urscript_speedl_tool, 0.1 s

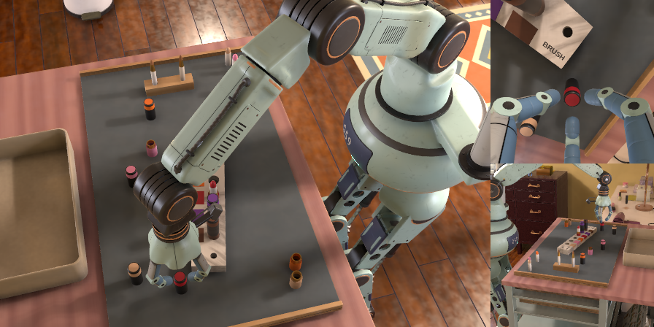R -106 991 510, 1 100 0, 17 0 -99, 34, tips 0 -25 147, 22 13 146, -22 13 146. Base. Camera 1073, 1 79 61, 100 -2 0

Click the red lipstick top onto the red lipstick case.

speedl(in_tool([-0.003, 0.000, 0.060, 0.00, 0.00, 0.00]), a=5)
rq_move(192)
set_thumb([0.000, 0.000, 0.000])
set_index([0.000, 0.000, 0.000])
set_middle([0.000, 0.000, 0.000])
set_base([0.000, 0.000, 0.00])
